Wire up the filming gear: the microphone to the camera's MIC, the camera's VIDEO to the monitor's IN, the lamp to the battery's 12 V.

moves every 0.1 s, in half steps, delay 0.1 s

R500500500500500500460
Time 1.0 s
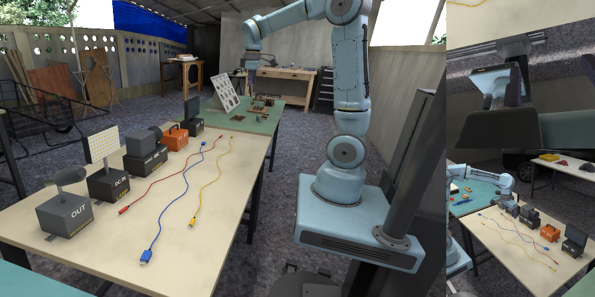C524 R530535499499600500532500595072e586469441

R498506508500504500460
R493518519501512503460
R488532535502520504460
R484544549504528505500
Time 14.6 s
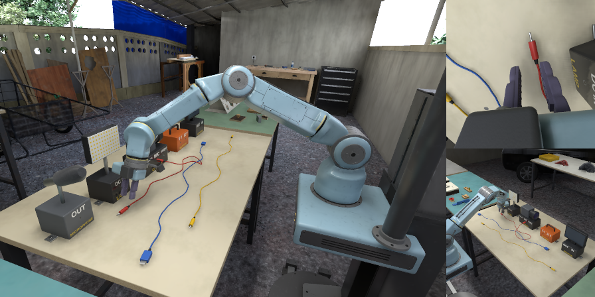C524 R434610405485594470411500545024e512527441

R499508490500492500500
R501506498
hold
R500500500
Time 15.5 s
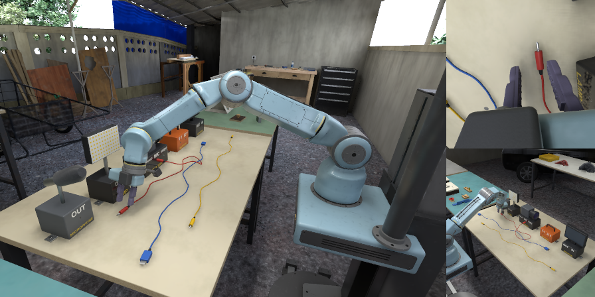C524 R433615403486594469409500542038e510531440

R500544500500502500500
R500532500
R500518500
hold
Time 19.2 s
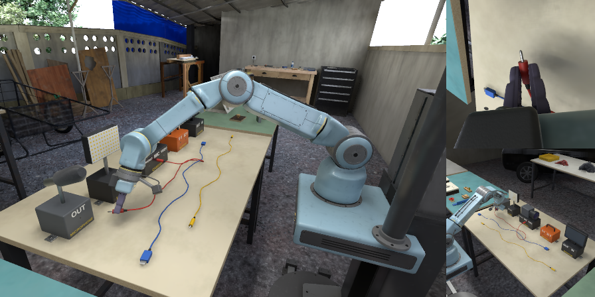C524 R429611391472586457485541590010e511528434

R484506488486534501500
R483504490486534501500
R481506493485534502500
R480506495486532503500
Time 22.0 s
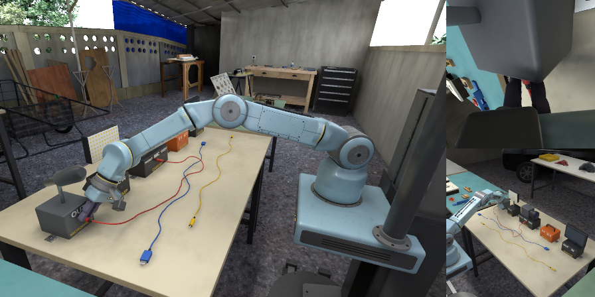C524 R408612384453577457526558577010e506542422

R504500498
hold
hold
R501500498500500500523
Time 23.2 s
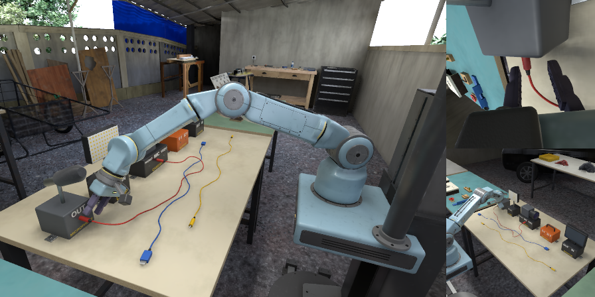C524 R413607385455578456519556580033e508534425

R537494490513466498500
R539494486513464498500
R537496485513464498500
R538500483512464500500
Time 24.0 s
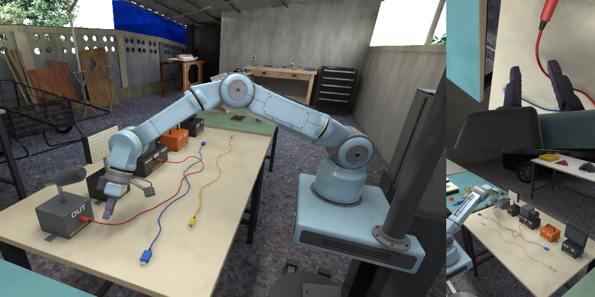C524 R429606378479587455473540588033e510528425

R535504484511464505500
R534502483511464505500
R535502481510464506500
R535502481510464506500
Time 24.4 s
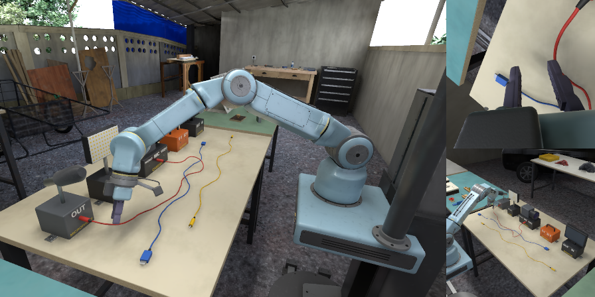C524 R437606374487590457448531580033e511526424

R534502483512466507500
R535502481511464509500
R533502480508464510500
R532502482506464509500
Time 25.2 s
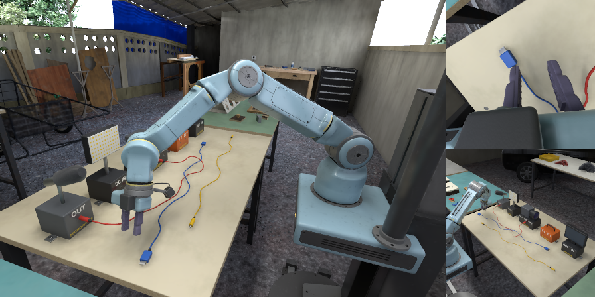C524 R452608366494593465411511544033e515520421

R533508485504464512500
R531510484503466511500
R527512483503468511500
R517512492502478508500
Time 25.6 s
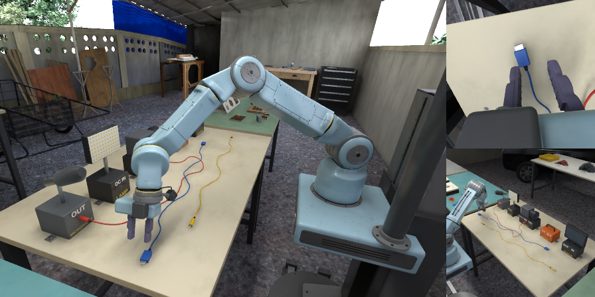C524 R458610363495594466402502520033e515518421

R509510494500486504500
hold
hold
hold
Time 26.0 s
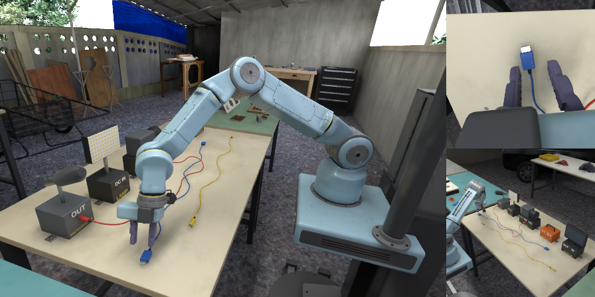C524 R460611362495594466401500514033e515519422

R501516498
R504532498
R504542498
R501542498502502501500
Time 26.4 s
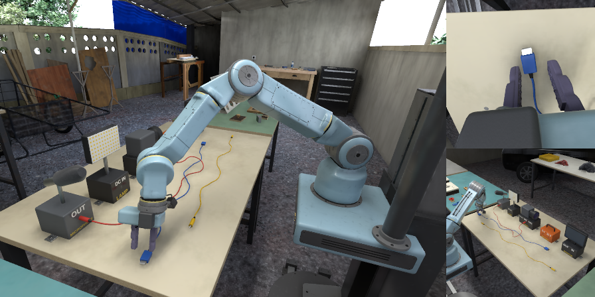C524 R460617362495594466401500514033e513522421

R500532500
R501518498
hold
R500502500
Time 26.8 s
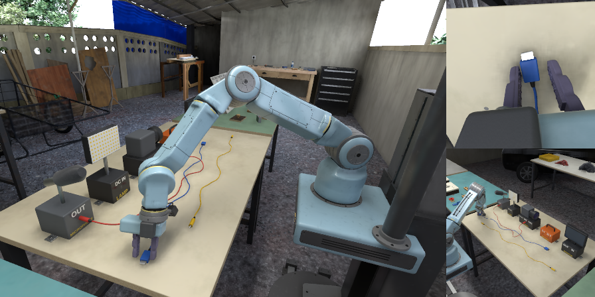C524 R460622361495594466401500515033e512524420

hold
hold
R500500500500500500466
hold
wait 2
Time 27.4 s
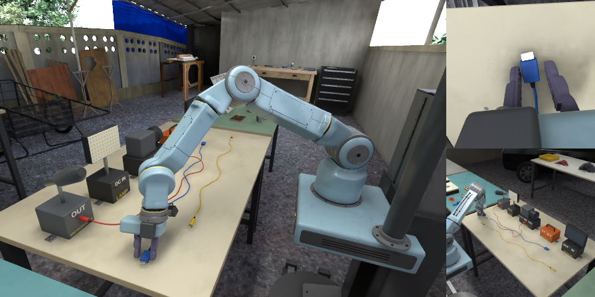C524 R460622362494594466401500515020e512524420

hold
hold
R500498500
R500496500
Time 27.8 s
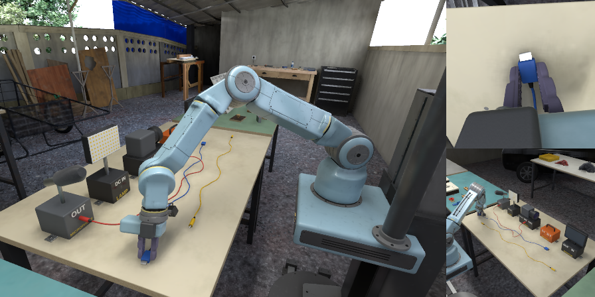C524 R460622362495594466401500515019e512524420

R499486502
R500470504500504500500
R498454515500514500500
R495444532500526500500
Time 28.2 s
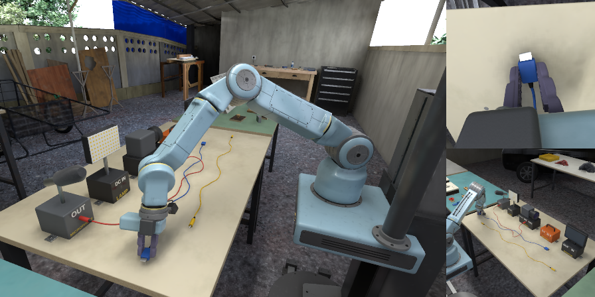C524 R460617362494594466402500518019e515520421

R490448550500534500500
R488458565500538500500
R489474575500538500500
R489486580500538500500
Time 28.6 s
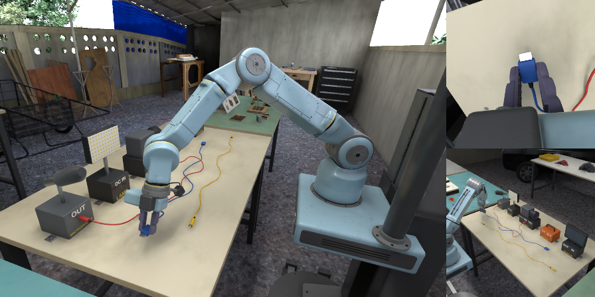C524 R458607374485594469409500542019e521510426

R488494582500538500500
R488498582500538500500
R488502584500538500500
R489502583501538498500
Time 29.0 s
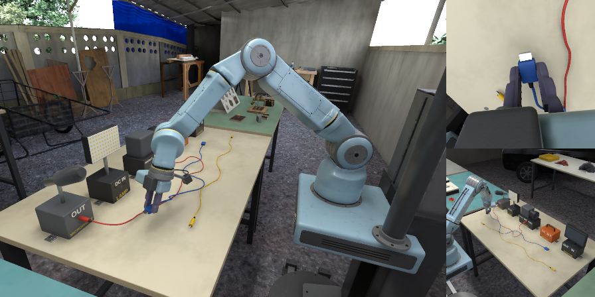C524 R455606392477594474425500566019e524505431

R488502582501538498500
R489500583502538501500
R490500585502538501500
R489500583500538500500
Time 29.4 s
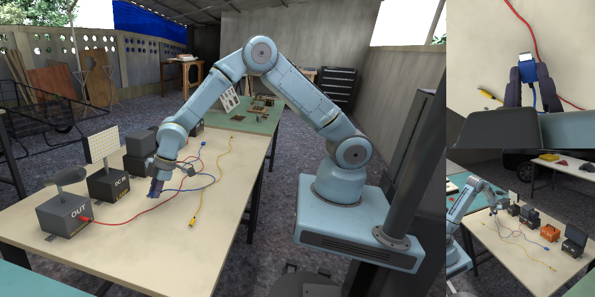C524 R453606410471594482447500585019e526503434

R488502582500538500500
R488502584502540501500
R491500584502540501500
R489500583500538500500
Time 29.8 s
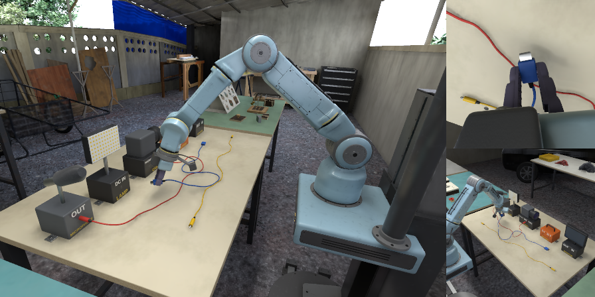C524 R450607428467594492475500597019e526503437

R489500583500538500500
R490502585500538500500
R491502584500538500500
R491502584501538498500
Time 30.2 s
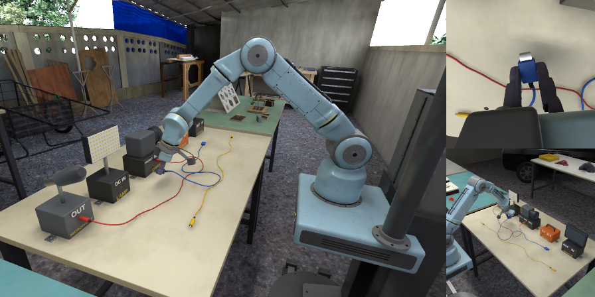C524 R448607447466594501503500600020e525505439

R492500575503534499500
R492500563502530501500
R495500546500522500500
R497500528500512500500
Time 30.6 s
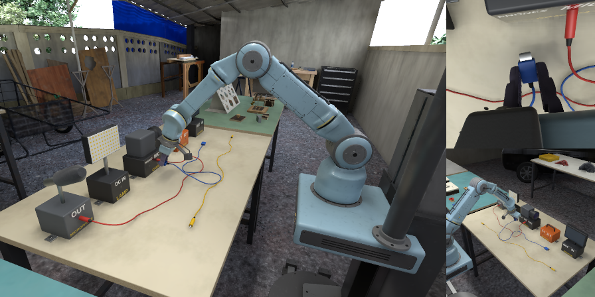C524 R446607462467594510528500596020e523508440

R500500512500506500500
hold
R500500500
hold
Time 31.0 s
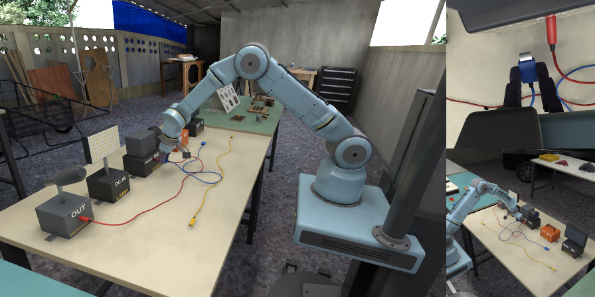C524 R446607464468594511532500595020e523508440

hold
B500496500
B500485500
B500469500
B500456500
B500448500
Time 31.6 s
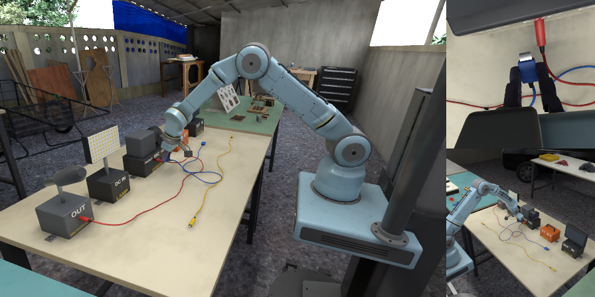C524 R448607470468594511531500595020e525508446

B500447500
B500453499
B500463499
B500478500
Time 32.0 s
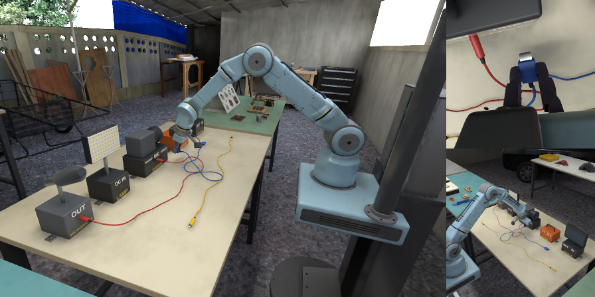C524 R456607494468594511532500595020e533508471

hold
hold
hold
hold
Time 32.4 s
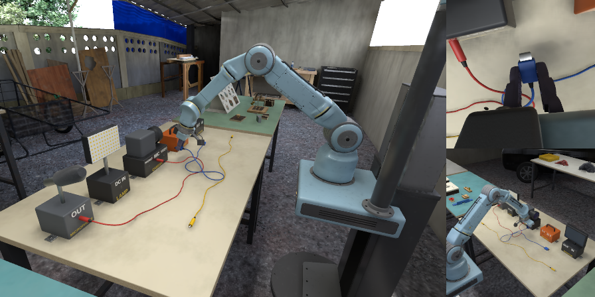C524 R457607496468594511531500595020e534508472

hold
hold
R493506493
R482512484
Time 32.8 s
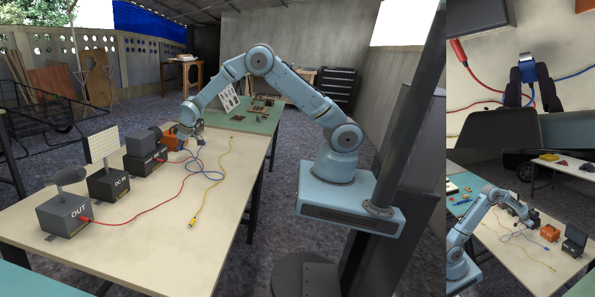C524 R456607496468594511532500595020e533509472

R474520473
R470524468
R468522471
R471516482
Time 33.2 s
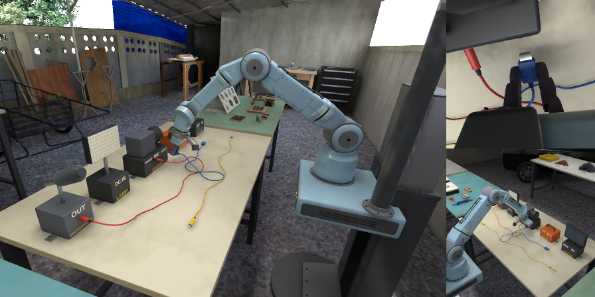C524 R450612490468594511531500595020e529514468

R477508495
R482502503
R482500506
R481500507
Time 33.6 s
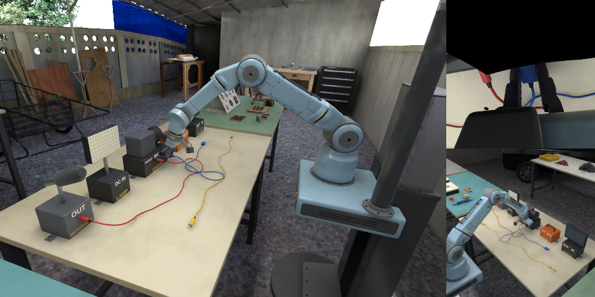C524 R446613490468594510532500595020e526518468

R480500509
R478500510
R481500507
R484500507502498504500
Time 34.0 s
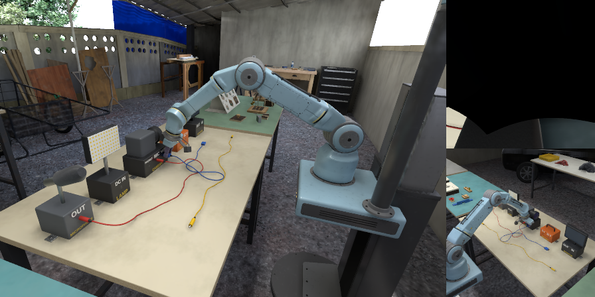C524 R444613490470595510533500594020e525520468

hold
hold
R493500503
R502500501
R504500500
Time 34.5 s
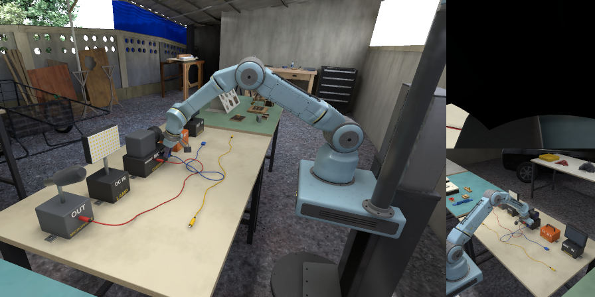C524 R444613490468594511532500595019e526519468

hold
hold
R503500499500500500514
R500500500
R500498500
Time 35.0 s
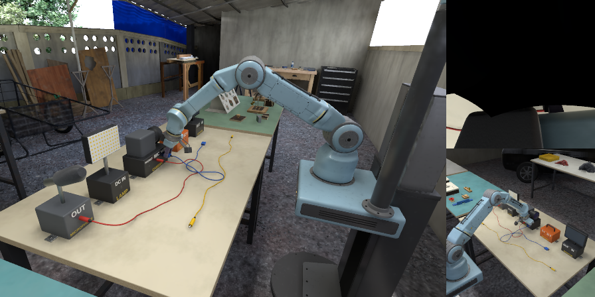C524 R445613490467594511532500595024e526519468

R501494498
R505482496
R509470496500502500500
R515468509500512500500
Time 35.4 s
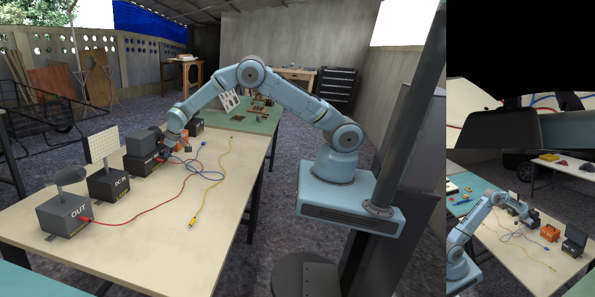C524 R445611490467594511532500595034e527518467

R522474525500522500500
R528482543500530500500
R530488554500536500500
R534494560500538500500
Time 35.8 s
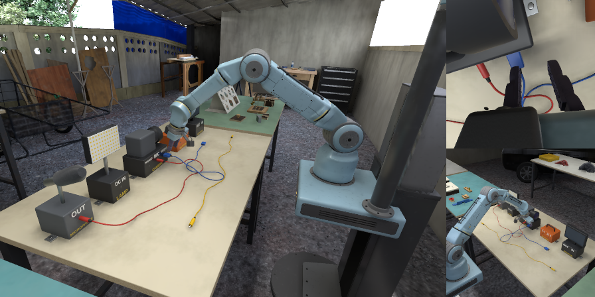C524 R450605496470594517548500587034e530512465

R532500562500538500500
R532502562501538498500
R532504562501538498500
R532504562500538500500
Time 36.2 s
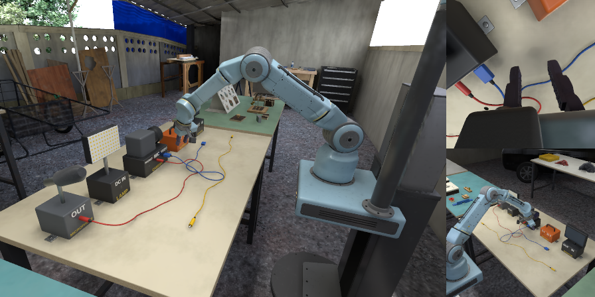C524 R457605510476594525572500570034e530513466

R532504562500538500500
R532504562500538500500
R532504562500538500500
R533504565500538500500
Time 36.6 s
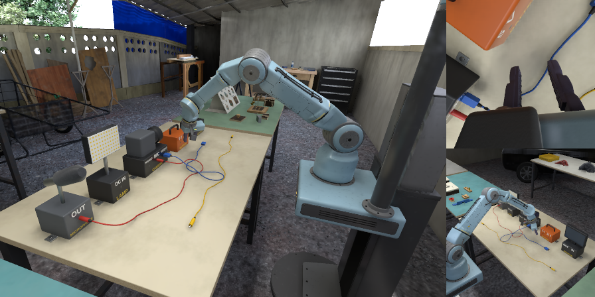C524 R465606523484594530589500547034e528515469

R532502562500538500500
R532504559501538498500
R532506559501538498500
R532508562502538501500
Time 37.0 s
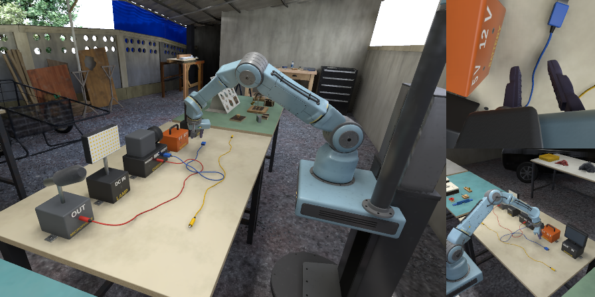C524 R471607537494594533598500519034e526520472

R534510560502536501500
R527512552500532500500
R523516542500528500500
R513514524500518500500
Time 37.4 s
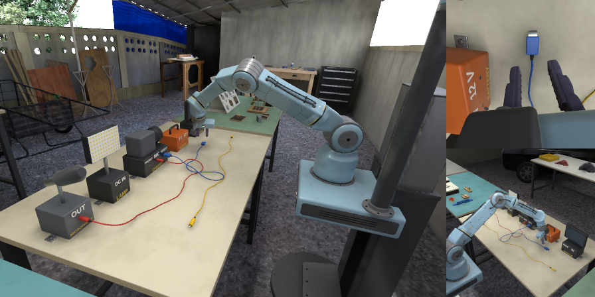C524 R478609549502594534600500493034e525525478

R505510510500510500500
hold
R502502501
hold
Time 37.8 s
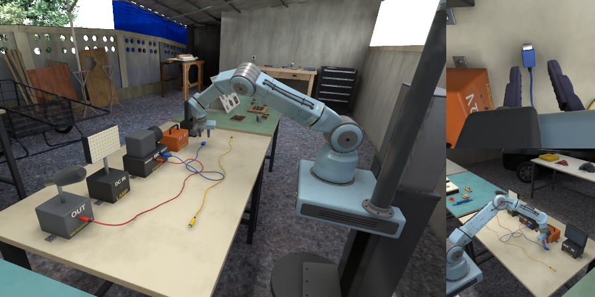C524 R479611551505594534599500486034e524527479

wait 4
R499500497
hold
hold
hold
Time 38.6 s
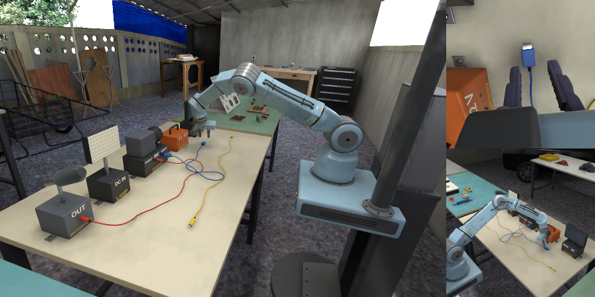C524 R479611551505594534599500486034e524527478

R501510503500504500500
R500522504500508500500
R499534506500510500500
R499538506500510500500
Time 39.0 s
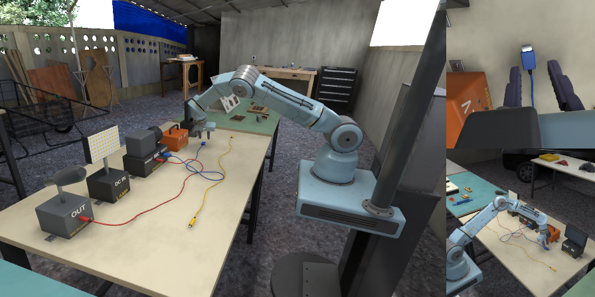C524 R479614552506594533598500482034e523529479

R500536504500508500500
R501528503
R500518500
R500510500
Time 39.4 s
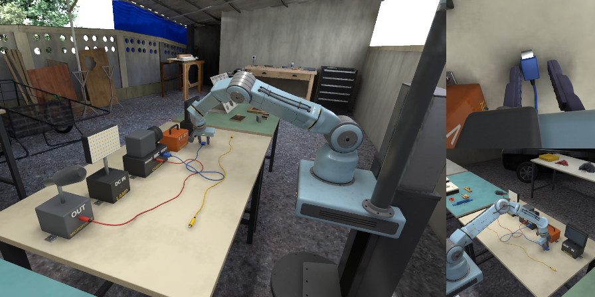C524 R479622553507594533598500478034e521535480

R498504499
hold
hold
hold
R500500500500500500466
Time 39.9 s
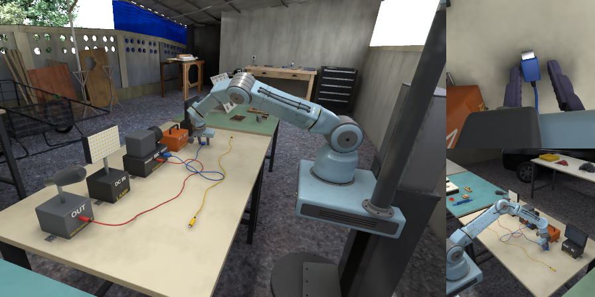C524 R479622553507594533598500478034e521536480

hold
hold
hold
hold
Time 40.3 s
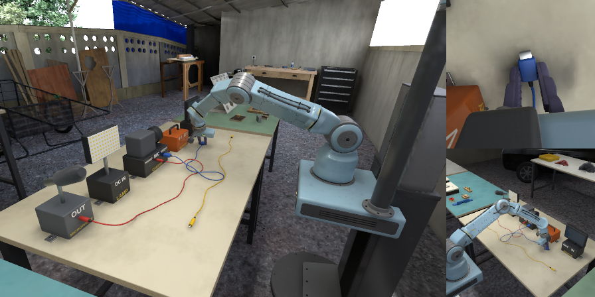C524 R479622553507594533598500478020e521536480

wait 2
R500498500
R502488501500498500500
R502472504500496500500
R504462512500488500500
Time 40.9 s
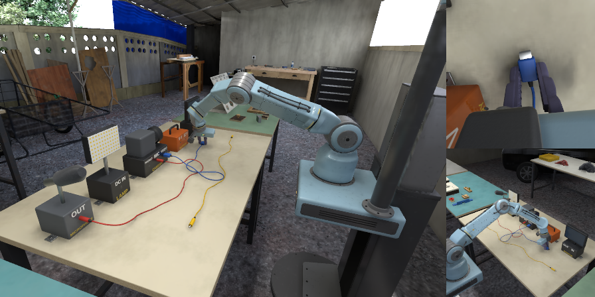C524 R479621553507594533598500479019e522533480

R506462520500476500500
R511466528500466500500
R513470536500462500500
R517476541500462500500
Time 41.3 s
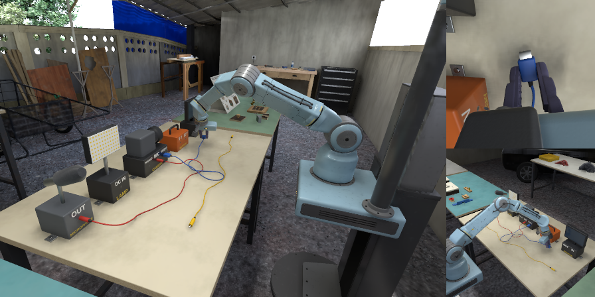C524 R481613558500594534600500499019e527525486

R518482544500462500500
R518486544498462499500
R519492546498462499500
R519494546500462500500
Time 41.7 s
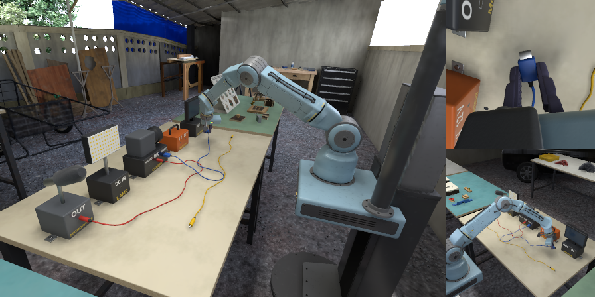C524 R485609567491594532596500527019e534520497

R520496545499462502500
R519498546499462502500
R519498546500462500500
R520498545500462500500
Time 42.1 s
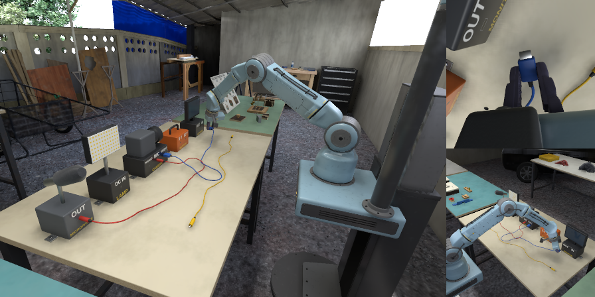C524 R489608577482594528584500554019e543518511

R520498545500462500500
R519498546500462500500
R516498547500462500500
R514500546499462502500
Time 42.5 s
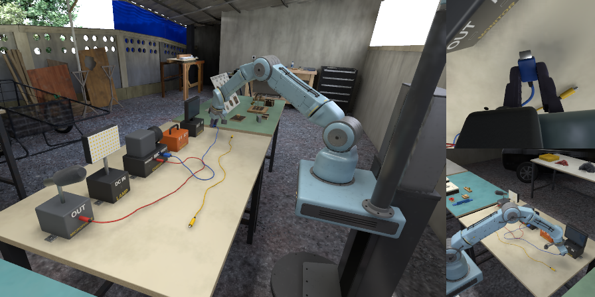C524 R493608587475594522565500576019e553520523

R513504548499462502500
R506504548500464500500
R496508542498466499500
R491508530500472500500
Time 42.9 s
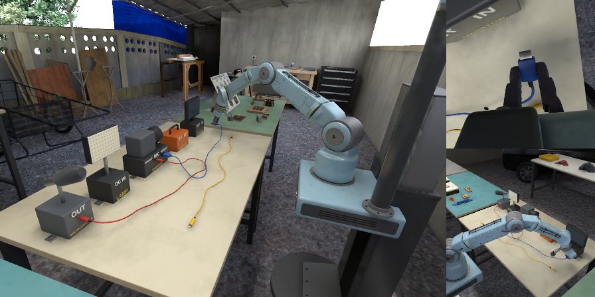C524 R494608597469594514542500591019e558530534

R492508516500484500500
R494504506500492500500
hold
hold
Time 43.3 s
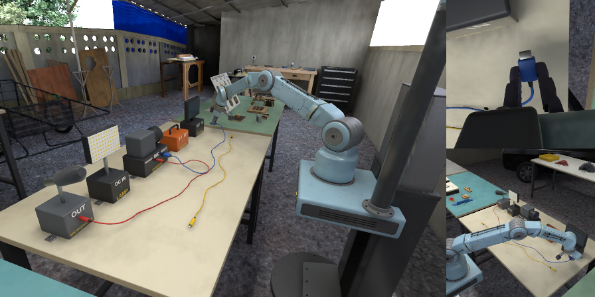C524 R493609601468594510531500595020e558535536

hold
hold
R491502492
R482506484
